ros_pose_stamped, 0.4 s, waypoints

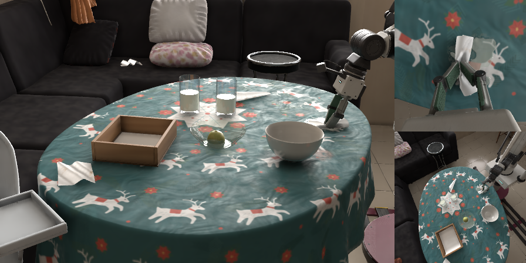R 416 95 734, 32 5 -94, 17 -99 0, 3. Camera 655 1503 1268, 10 -92 -38, -99 -11 1
pose: {position: {x: 0.4159, y: 0.0954, z: 0.7341}, orientation: {x: -0.982, y: -0.085, z: -0.166, w: 0.012}}
gripper: {position: 0.0028}

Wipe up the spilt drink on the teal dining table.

pose: {position: {x: 0.4223, y: 0.0921, z: 0.7341}, orientation: {x: -0.982, y: -0.085, z: -0.167, w: 0.016}}
gripper: {position: 0.0000}
